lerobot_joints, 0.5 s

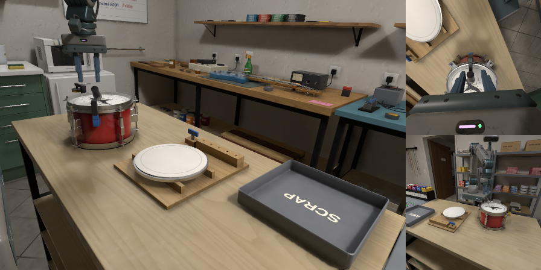R joints -26 20 17 103 -7 58 -21, 422 309 241, 1 0 -100, -92 39 -1, 36. Torso joints 572. Base. Camera 198 -491 381, 60 70 -37, 77 -63 6
{"j1.pos": -26.5, "j2.pos": 19.6, "j3.pos": 17.3, "j4.pos": 103.5, "j5.pos": -7.0, "j6.pos": 57.5, "j7.pos": -20.5, "grip.pos": 33, "t1.pos": 572.0, "forward.pos": 0.0, "left.pos": 0.0, "turn_left.pos": 0.0}

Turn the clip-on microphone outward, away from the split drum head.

{"j1.pos": -25.2, "j2.pos": 19.6, "j3.pos": 16.3, "j4.pos": 108.3, "j5.pos": -6.8, "j6.pos": 53.1, "j7.pos": -19.5, "grip.pos": 33, "t1.pos": 572.0, "forward.pos": 0.0, "left.pos": 0.0, "turn_left.pos": 0.0}
